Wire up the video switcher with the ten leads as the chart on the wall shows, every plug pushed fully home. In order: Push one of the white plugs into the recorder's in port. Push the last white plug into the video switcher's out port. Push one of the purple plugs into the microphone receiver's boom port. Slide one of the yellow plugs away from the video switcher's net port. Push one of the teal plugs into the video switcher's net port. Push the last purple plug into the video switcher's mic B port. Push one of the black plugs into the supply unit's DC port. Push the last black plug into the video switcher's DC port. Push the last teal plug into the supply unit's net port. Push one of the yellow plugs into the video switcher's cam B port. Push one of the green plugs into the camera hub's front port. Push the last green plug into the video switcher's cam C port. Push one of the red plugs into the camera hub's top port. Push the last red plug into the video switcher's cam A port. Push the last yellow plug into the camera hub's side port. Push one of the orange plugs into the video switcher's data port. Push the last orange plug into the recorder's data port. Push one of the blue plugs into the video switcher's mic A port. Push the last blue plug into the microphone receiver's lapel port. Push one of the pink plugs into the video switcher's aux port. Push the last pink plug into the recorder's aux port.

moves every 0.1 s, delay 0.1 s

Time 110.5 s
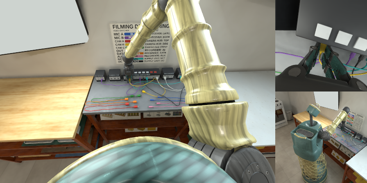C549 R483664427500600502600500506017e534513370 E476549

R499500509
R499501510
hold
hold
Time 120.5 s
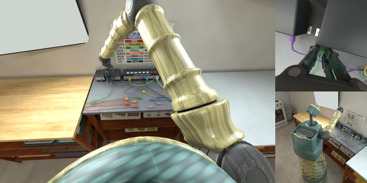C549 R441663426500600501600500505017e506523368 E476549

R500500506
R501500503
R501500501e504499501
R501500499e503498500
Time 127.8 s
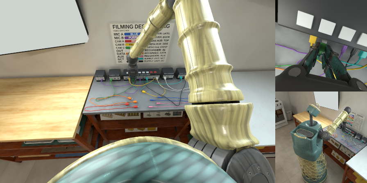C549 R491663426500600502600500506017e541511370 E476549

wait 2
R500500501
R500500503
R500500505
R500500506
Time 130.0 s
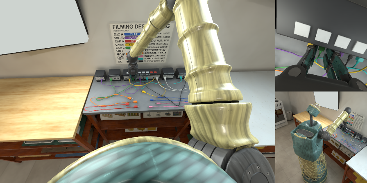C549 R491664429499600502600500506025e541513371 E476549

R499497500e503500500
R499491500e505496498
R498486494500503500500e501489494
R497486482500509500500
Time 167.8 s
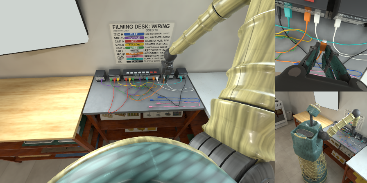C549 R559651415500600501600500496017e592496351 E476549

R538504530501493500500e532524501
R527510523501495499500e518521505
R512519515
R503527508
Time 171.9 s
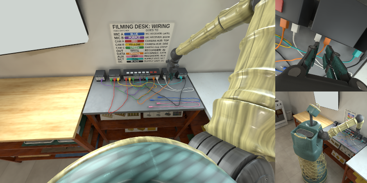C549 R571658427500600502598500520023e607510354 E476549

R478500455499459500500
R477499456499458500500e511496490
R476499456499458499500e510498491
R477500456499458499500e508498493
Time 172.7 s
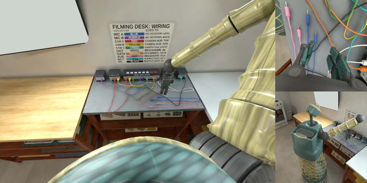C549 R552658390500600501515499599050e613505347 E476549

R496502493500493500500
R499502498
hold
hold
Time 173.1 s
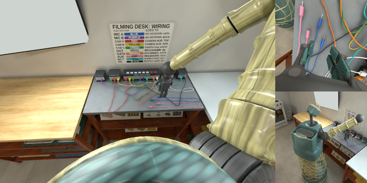C549 R550658385500600501499499600050e612505347 E476549

hold
R500510500500500500472
R500520501
R500526501499501500500e493516516
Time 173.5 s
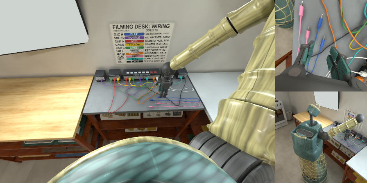C549 R550660385500600501500499600045e612506349 E476549

R500526500e494516515
R501517499e494510510
R500507500e497504504
R499502499501500500478e499502502
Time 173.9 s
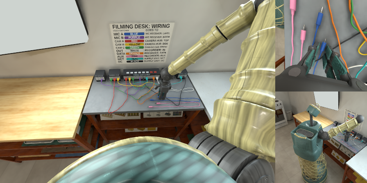C549 R550670385500600500500500600022e608511354 E476549

Re500501501
R500503500
hold
R500502500
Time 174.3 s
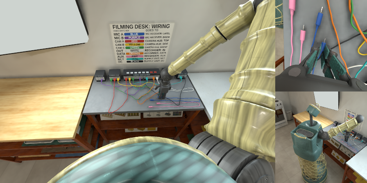C549 R550670386500600501500499600011e608512355 E476549

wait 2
R500494500
R498484501500502500500
R491468506500508500500
R481457512500515500500e500479485
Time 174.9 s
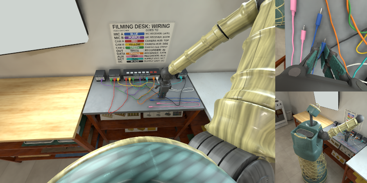C549 R550667386500600501502499600011e609510353 E476549

R468461521499525500500
R459473530499535500500
R453487535499540500500
R452496535500541500500e443495522
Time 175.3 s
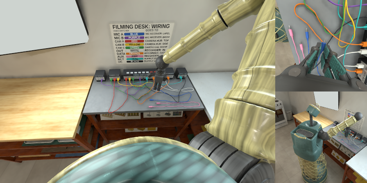C549 R537651395500600500538500592011e600501352 E476549

R452499534501541500500e442499521
R452499534501541501500e441501518
R451500534501540501500e442503515
R454501533501538500500e446506512
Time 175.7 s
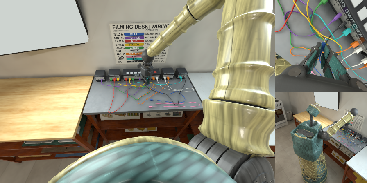C549 R516651410500600499586500552011e574500361 E476549

R464504527501530500500
R477509519501520501500
R489519512501510501500
R497527508
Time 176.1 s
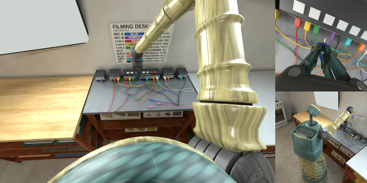C549 R500653422500600499600500508011e555504366 E476549

R500524504
R501516502
R501506501
R500501501
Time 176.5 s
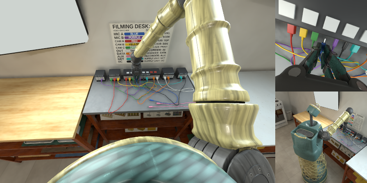C549 R499663424500600500600500506011e550510369 E476549

hold
hold
R501500499500501500500
hold
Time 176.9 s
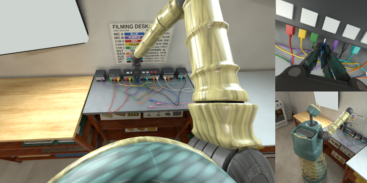C549 R499663424500600500600500506011e550511370 E476549

R499500500
R499500500
hold
R500499500
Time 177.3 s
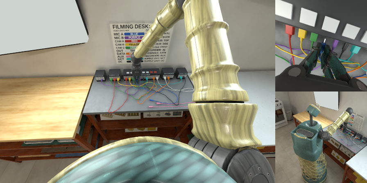C549 R499663424500600500600500505011e550511370 E476549

R499499501
R499500503
R499500505
R499499506
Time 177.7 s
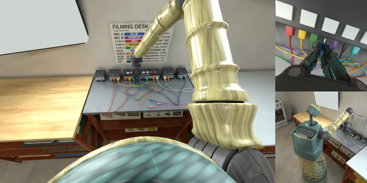C549 R499663425500600500600500505011e550511370 E476549

R500499506e504504502
R500500506e504505503
R500500509
R499500511
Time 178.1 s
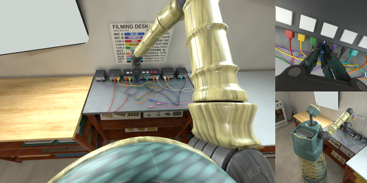C549 R499663427500600499600500505011e551513372 E476549

R499500514500500500500
R499499516500500500500
R500499516
R500499513
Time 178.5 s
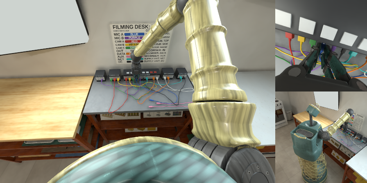C549 R499663428501600495600499506012e552516373 E476549

R500498509
R500497507
R500497505504500501500
R500497504
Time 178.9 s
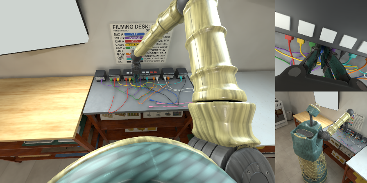C549 R499664429501600495600500506011e552516373 E476549

hold
hold
hold
hold
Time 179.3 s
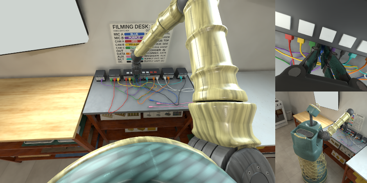C549 R499663428500600497600500506011e552515372 E476549

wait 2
R500499500502500500500
R500500497503500500500
R500501495
R500501494
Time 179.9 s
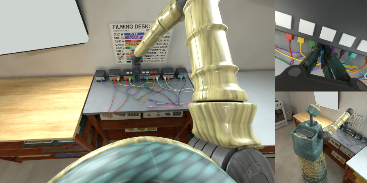C549 R499663428500600499600500506011e551513371 E476549

R500501496
hold
R500500499
hold
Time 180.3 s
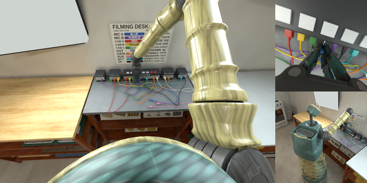C549 R499664426500600500600500506011e551513371 E476549

hold
hold
R497494492
R492489482
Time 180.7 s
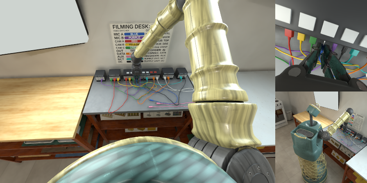C549 R499664426500600500600500506011e551512371 E476549

R486491467e486480488
R481496455e478480487
R481500455e476482487
R485503463e478488490
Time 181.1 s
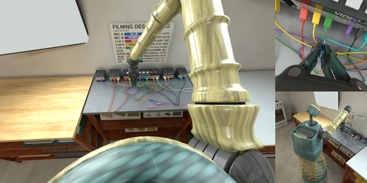C549 R493661410500600500600500506011e544504366 E476549

R491511477e483499498
R496519490e488510505
R499521497e492513508
R500516500500500500510e494510506
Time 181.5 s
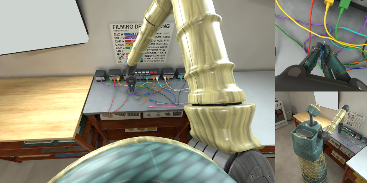C549 R489667402500600500600500506011e536503364 E476549

R500509500501500500508e496506503
R500504499e498503501
R500501497e498500500
R500500496e498499499
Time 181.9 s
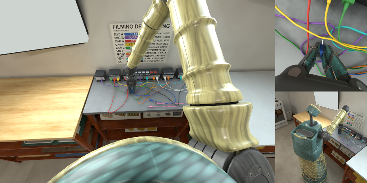C549 R489670402500600500600500506019e534507366 E476549

Re499499499
hold
R500500500500500500481
hold
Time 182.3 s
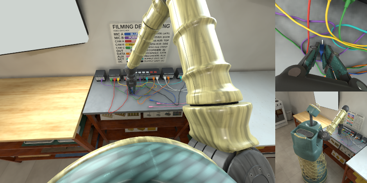C549 R489670401500600500600500506019e533506366 E476549

hold
hold
hold
hold
R500499499500500500510
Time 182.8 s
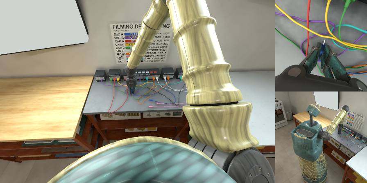C549 R489670401500600500600500506011e533506366 E476549

R500499499500500500508
hold
R499500500
hold
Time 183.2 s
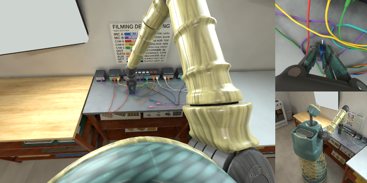C549 R489670401500600500600500506019e533506366 E476549

R500500498
R500500496500500500481
hold
R500499499
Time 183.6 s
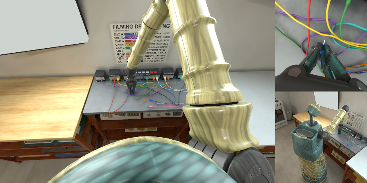C549 R489670400500600500600500506011e533506366 E476549

hold
hold
hold
R499500500500500500510
R500500500500500500507
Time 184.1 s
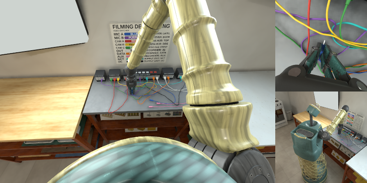C549 R489670400500600500600500506011e533506365 E476549

R500500499
hold
R500499500
R500493500
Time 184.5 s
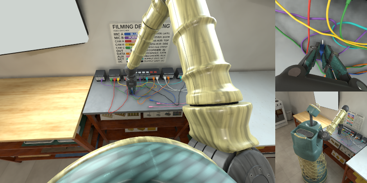C549 R489670399500600500600500506018e533506365 E476549

R499485500
R498478498
R498475497500500500532
R498479497
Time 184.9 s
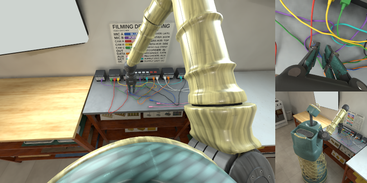C549 R489663399500600500600500506018e535502363 E476549

R498488498
R499495499
R499498500
R500499500
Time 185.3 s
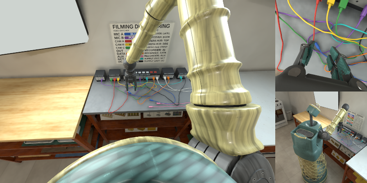C549 R488658398500600500600500506050e537497360 E476549

hold
hold
hold
R499499499500495500500
R499499498500488500500
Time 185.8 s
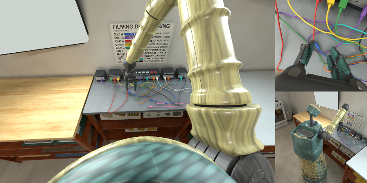C549 R488658398500600500600500506050e537497360 E476549

R499499496500478500500
R498500495500469500500e521507507
R498500495500464500500e524510509
R498500495500464500500e522510508
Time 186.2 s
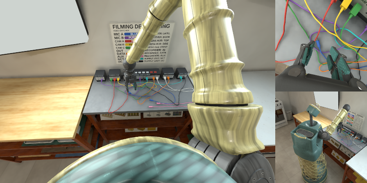C549 R488658397500600500593500537050e543499362 E476549

R499500495500471500500e517508506
R499500496500480500500e512506504
R499499498500490500500
R499499500500497500500
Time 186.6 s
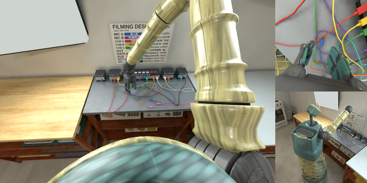C549 R487658395500600500567500574050e550502365 E476549

R500500500
hold
hold
hold
R499500500500500500468
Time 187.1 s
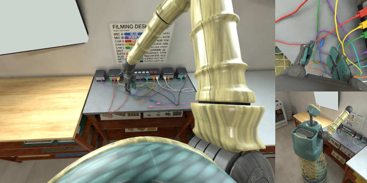C549 R487658395500600500565500576050e551503365 E476549

hold
hold
hold
hold
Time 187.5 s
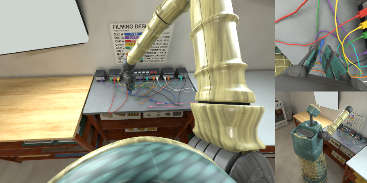C549 R487658395500600500565500576018e551503365 E476549

hold
R501504498
R503511496
R504519496
R504526497
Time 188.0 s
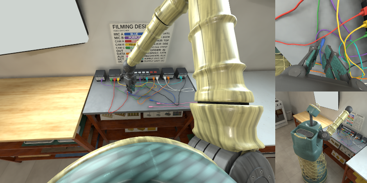C549 R488661394500600500565500576018e549503366 E476549

R503523498
R501514499
R500504499
R500501499
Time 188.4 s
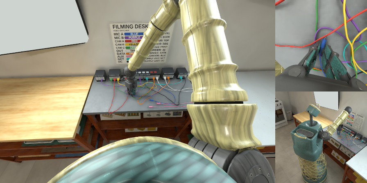C549 R489669394500600500565500576018e545508368 E476549

hold
hold
R500501500500500500491
R500501500500500500491
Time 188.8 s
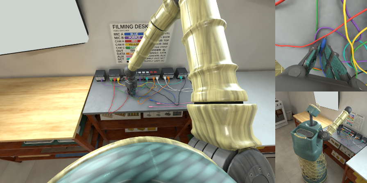C549 R489669394500600500565500576018e545508368 E476549

R500501499500500499492e501502501
R499501499500500499494e501502501
R500501499500500500495e500501501
R500501499500500500495e499500501
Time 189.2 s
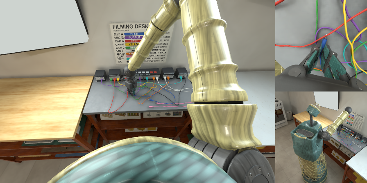C549 R489669394500600500566500576010e545508368 E476549

Re499501501
hold
hold
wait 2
R501500502
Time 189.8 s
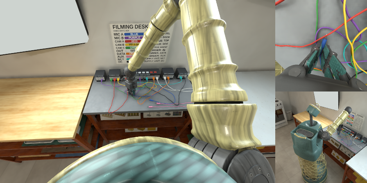C549 R489670394500600501565500576010e545508368 E476549

R502498505500499500500
R503498510500497500500
R505499512500496500500
R504501510
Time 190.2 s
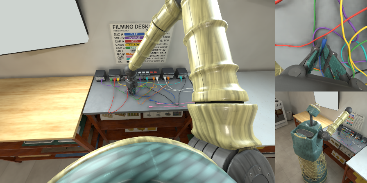C549 R490669396500600500564500577010e547509369 E476549

R502502507500499500510
R501501503500499500508
hold
hold
